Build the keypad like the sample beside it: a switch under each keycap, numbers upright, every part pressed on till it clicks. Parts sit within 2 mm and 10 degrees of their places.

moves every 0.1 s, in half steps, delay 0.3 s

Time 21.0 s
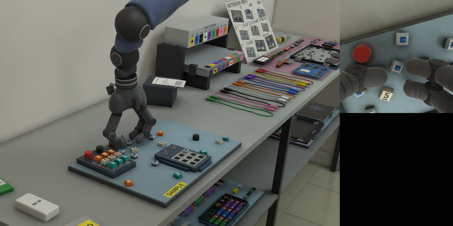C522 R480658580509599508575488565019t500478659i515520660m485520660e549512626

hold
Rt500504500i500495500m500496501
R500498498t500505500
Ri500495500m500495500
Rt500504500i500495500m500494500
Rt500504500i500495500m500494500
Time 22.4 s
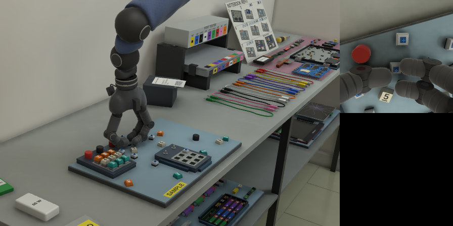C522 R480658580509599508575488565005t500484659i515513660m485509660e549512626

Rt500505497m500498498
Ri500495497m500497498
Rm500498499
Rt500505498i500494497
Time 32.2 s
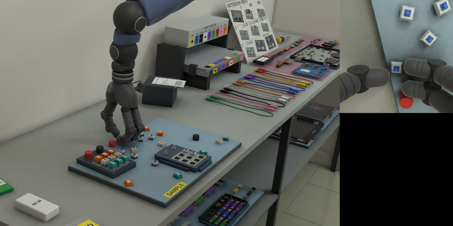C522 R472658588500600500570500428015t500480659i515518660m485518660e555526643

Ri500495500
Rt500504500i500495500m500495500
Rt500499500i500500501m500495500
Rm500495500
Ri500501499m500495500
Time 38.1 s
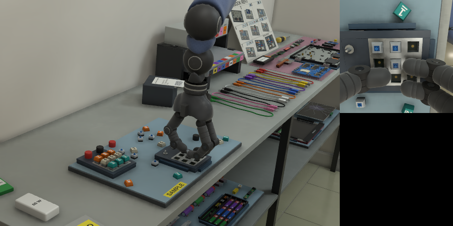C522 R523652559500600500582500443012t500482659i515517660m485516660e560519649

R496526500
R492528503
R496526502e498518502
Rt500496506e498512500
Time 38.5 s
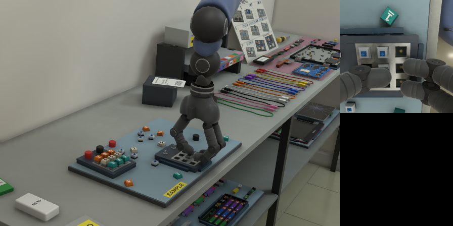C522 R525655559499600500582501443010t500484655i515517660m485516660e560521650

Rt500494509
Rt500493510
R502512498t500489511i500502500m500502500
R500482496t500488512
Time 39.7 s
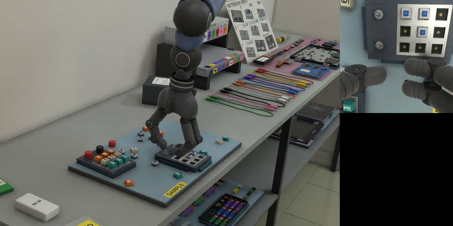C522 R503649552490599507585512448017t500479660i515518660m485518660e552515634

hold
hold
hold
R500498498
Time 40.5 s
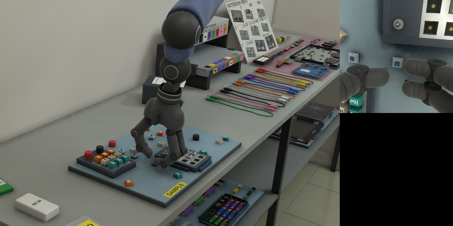C522 R499655551487599508585515449015t500480658i515518660m485518660e550519631

hold
R502508498502498500500
R502516498
R500516498
R500508500
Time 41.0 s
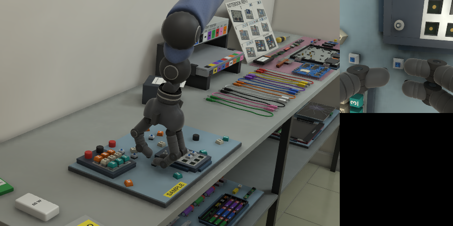C522 R499655551487599508585516449015t500480658i515518660m485518660e550519631

hold
hold
hold
hold
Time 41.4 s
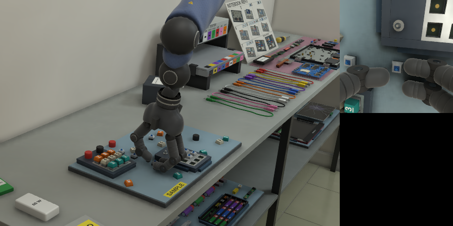C522 R499658551487599508585516450015t500480658i515518660m485518660e549521631

hold
R502498496
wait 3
Rt500504500i500495500m500495500
hold
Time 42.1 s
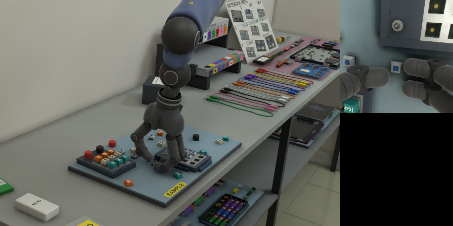C522 R499658551487599508585516450015t500480658i515518660m485518660e549521631

Rt500504500i500495500m500495500
Rt500504500i500495500m500495500
Ri500495500m500495500
Rt500499500i500500499m500495500
Rt500500499i500498499m500500499
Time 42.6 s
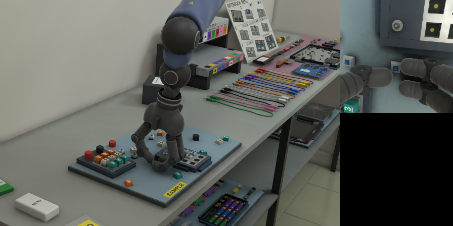C522 R499658551487599508585516450006t500484659i515514660m485513660e549521631

Rt500502498i500497498m500500499
Rt500505498i500496499m500499499
Rt500506497i500495498m500498499
R502490498
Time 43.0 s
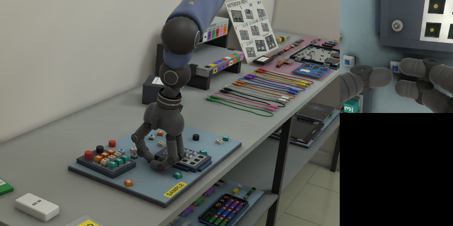C522 R499658551487599508585516450005t500484659i515513660m485510659e549521631

R502472498i500494497m500498499
R500458498
R500452498i500493496e509468505
R514462501e509472507
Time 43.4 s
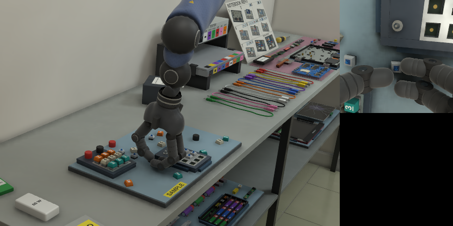C522 R499656551487599508585516450003t500485658i515514661m485508659e550520631

R535476508500502500500e514482521
R558490516e520492536
R573494523e525492544
R581494526500502500500
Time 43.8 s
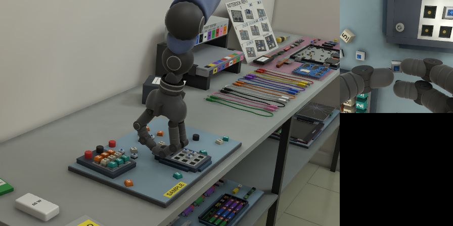C522 R502648552486599508585516449003t500485658i515514661m485507658e552513633

R583498526
R579502522500502498500
R568506519500502498500
R552514513
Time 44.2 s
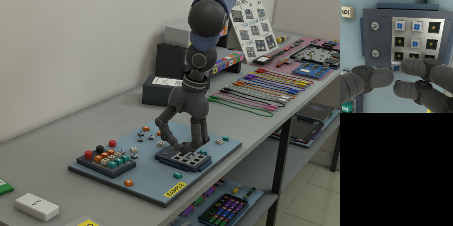C522 R518648558486599508584516448003t500485658i515514661m485507658e557512642

R531524509502502498500
R516524502
R506514499
R502502498500500500500
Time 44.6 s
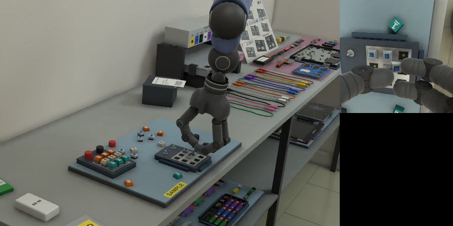C522 R529651561486599508583516447003t500485658i515514661m485507658e560514647

hold
hold
R500500498498500496500t500504499i500492496
R498504498495500490500
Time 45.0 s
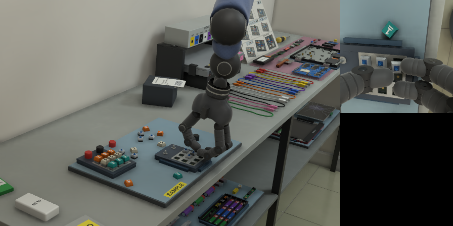C522 R530653562487599508583516447003t500485658i515514661m485507658e559516647

R498506500495502488500
R500508498
R500506498e500504502
R502506496
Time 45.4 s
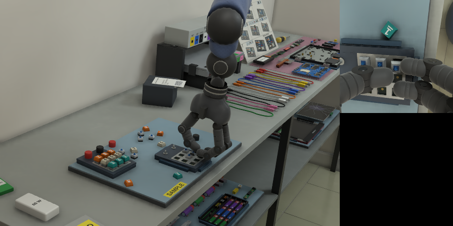C522 R529654562492600506584510446003t500485659i515514661m485507658e560517649

hold
R502502498
hold
hold
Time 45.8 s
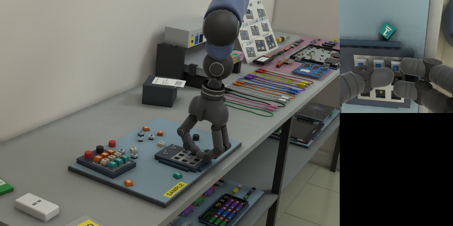C522 R529655562493600506584509446003t500485660i515514661m485507658e560518648

R500498498
hold
hold
hold
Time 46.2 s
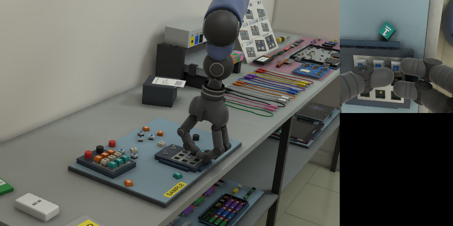C522 R529655562493600506584509446003t500485659i515514661m485507658e560518649

Ri500493496m500499500
R502500498t500502499i500497499
R500502498t500499500i500501500m500501500
R500502498t500498500i500502500m500503500
Rt500496500i500503500m500504500
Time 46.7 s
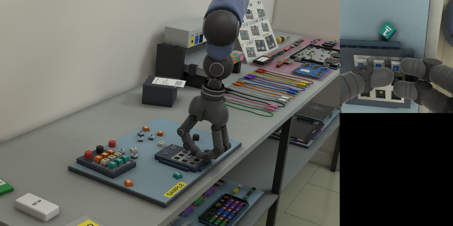C522 R529655562493600506584509446003t500485660i515514661m485507658e560518649

Rt500495501i500504500m500505500
Rt500495501
Rt500495501
hold
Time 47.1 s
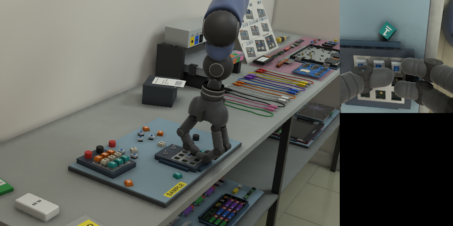C522 R529655562493600506584509446006t500484658i515516661m485509658e560518649

hold
Rt500497502
hold
hold
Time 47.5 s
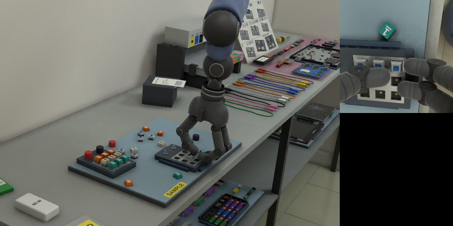C522 R529655562493600506584509446013t500480659i515518662m485512658e560518648

R502490498t500497502
R504478498
R518478496495500492500
R531490493488500485500t500502500i500499500m500503501
R527506493491500487500t500504499i500499499
R510518497m500503502
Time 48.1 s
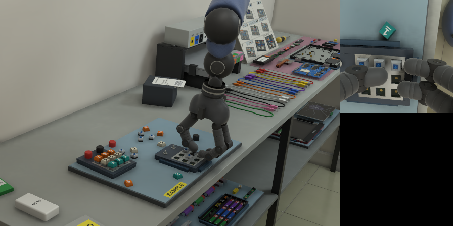C522 R531652562494600505584507446015t500477660i515518662m485512658e561516650

R498524500t500503499i500499499m500502501
R494530503
R496528502
Rt500496505
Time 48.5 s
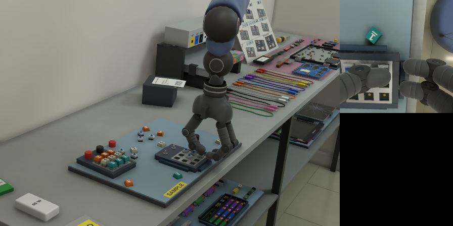C522 R534654561500600501584501446010t500484656i515517661m485515660e562520653

R502520498t500494507
Rt500492509
R504516498t500489511i500501500m500502500
R502488496t500487512e505490506
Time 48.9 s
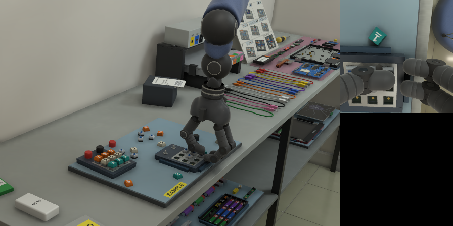C522 R533656562499600501584501446007t500487651i515517661m485516660e562521653

R496456496t500486513e511464507
R472452497500500502500t500487510
R447466495502500504500t500499500
R425484494505502506500t500505496
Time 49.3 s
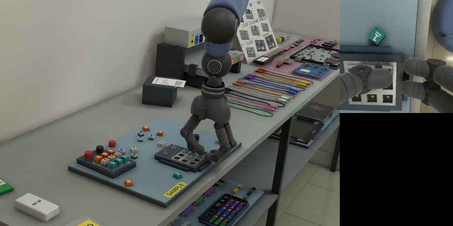C522 R532652562500600500584501446018t500477662i515518661m485518660e563518653

R409490493505502506500t500507494
R401492492505502508500e474496459
R399494492505502510500e473494455
R401498492507502509500
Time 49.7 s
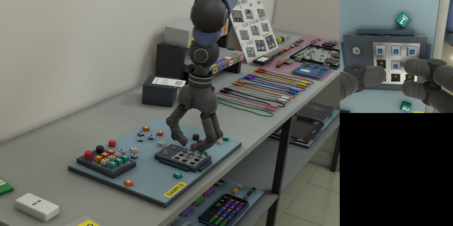C522 R518648561497600503583504445018t500478660i515518661m485518660e560515648

R403504494507502509500
R411506495505502510500
R423510496505502510500
R447522495
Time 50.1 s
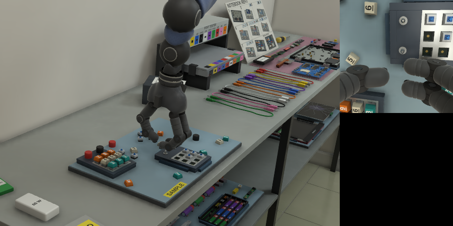C522 R497648560492599507582510444016t500480658i515518661m485518660e554514638

R471538495
R488532497500500504500
R498514498
hold
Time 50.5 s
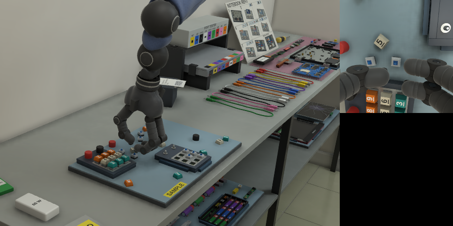C522 R485653560489599509581514444016t500480658i515518661m485518660e550519632

hold
R502508498
R500516498e495510494
R500516498
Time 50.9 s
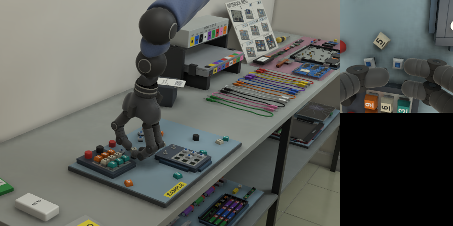C522 R484655560487599508581515444016t500480658i515518661m485518660e550520632

R500508496
hold
hold
hold
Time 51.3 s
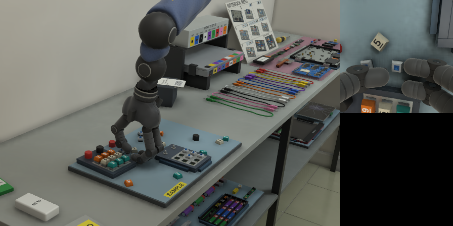C522 R484658560487599508581515444016t500480658i515518661m485518660e549521631

Rt500504500i500494499m500495500
hold
Rt500504500
Rt500504500i500495500m500495500
Rt500499500i500500501m500495500
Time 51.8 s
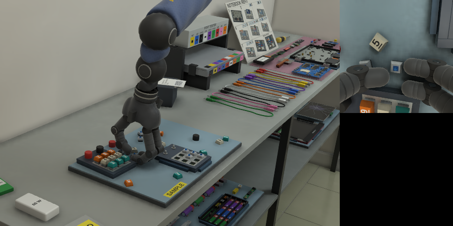C522 R484658560487599508581515444012t500482658i515516660m485516660e549521631

Rm500495500
Rt500501499i500499499m500501500
Rt500503499i500497499m500500499
Rt500505498i500496498m500499499
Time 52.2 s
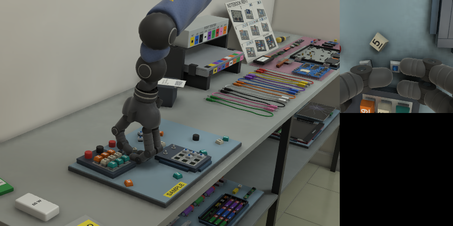C522 R484658560487599508581515444006t500483659i515513661m485510660e549521631

Rt500506497i500495497m500497498
R502488498
R502472498i500494497m500498499
R500456498t500505498
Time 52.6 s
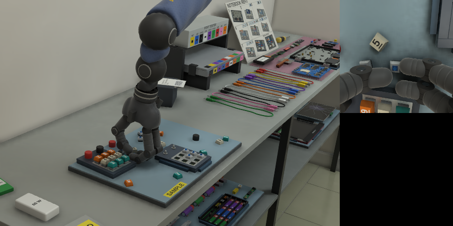C522 R484658560487599508581515444005t500484659i515513661m485509659e549521631

R502452498
R518460496502500500500i500492496
R548474493
R579486490500498500500e517484524
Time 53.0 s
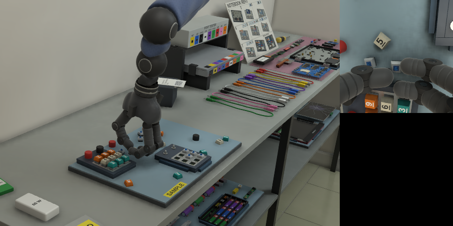C522 R484652560487599508581516443003t500485658i515514661m485507658e551517632

R603492489
R613494488500496498500
R617498488
R609504489500498498500e512500521
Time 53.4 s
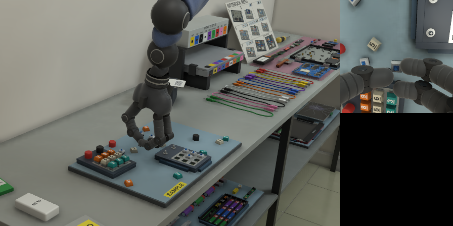C522 R496647559486599509581516444003t500485659i515514661m485507658e554513637

R593510490500498498500e507502513
R570516493
R542528494502498498500
R520528496
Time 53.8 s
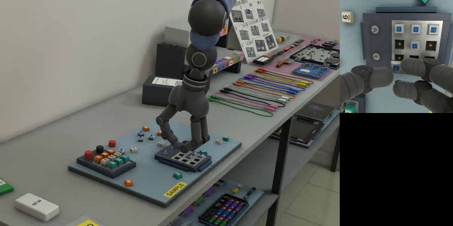C522 R519648557486599508582516446003t500485659i515514661m485507658e557512641

hold
R502502498
hold
hold
